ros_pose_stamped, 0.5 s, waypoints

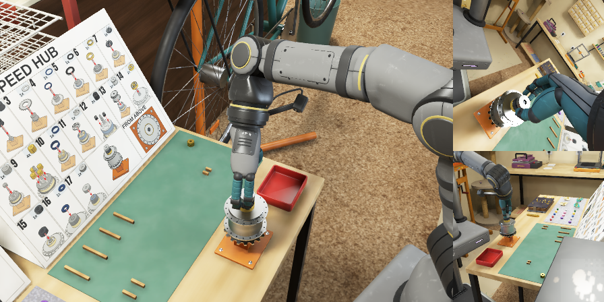R 376 139 132, 1 -1 -100, -53 85 -1, 28, tips 14 20 104, 20 61 105, 4 60 106. Camera 14 538 722, 53 -51 -68, -69 -72 1
pose: {position: {x: 0.3761, y: 0.1388, z: 0.1324}, orientation: {x: -0.278, y: 0.961, z: -0.005, w: 0.002}}
gripper: {position: 0.0279}
thumb: {thumb_x: 0.0136, thumb_y: 0.0199, thumb_z: 0.1043}
index: {index_x: 0.0200, index_y: 0.0606, index_z: 0.1053}
middle: {middle_x: 0.0040, middle_y: 0.0601, middle_z: 0.1056}

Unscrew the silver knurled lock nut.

pose: {position: {x: 0.3749, y: 0.1377, z: 0.1332}, orientation: {x: 0.363, y: 0.932, z: -0.004, w: 0.000}}
gripper: {position: 0.0285}
thumb: {thumb_x: 0.0126, thumb_y: 0.0189, thumb_z: 0.1043}
index: {index_x: 0.0200, index_y: 0.0590, index_z: 0.1053}
middle: {middle_x: 0.0050, middle_y: 0.0597, middle_z: 0.1055}
